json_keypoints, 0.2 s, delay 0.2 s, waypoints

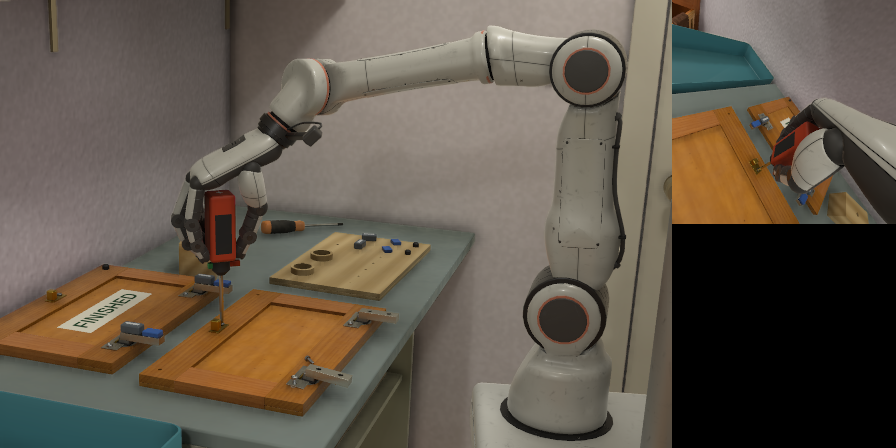R 594 -29 952, 4 -1 -100, 96 28 4, 36, tips 15 39 175, 30 93 179, 6 98 179, -17 87 173, -40 90 155. Camera 274 1383 1391, 10 -96 -26, -99 -11 3
{"arm": {"points": [589.1, -28.3, 1071.8, 567.3, -37.2, 950.9, 620.6, -21.7, 952.9], "thumb": [14.9, 38.9, 175.0], "index": [30.0, 93.3, 178.7], "middle": [6.4, 98.3, 178.7], "ring": [-17.3, 87.3, 172.6], "little": [-39.5, 89.8, 155.0]}}

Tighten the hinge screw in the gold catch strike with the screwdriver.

{"arm": {"points": [588.1, -28.2, 1062.4, 574.0, -33.4, 941.7, 612.0, -22.3, 943.3], "thumb": [26.0, 74.8, 163.5], "index": [29.4, 71.5, 171.1], "middle": [7.0, 82.3, 173.1]}}
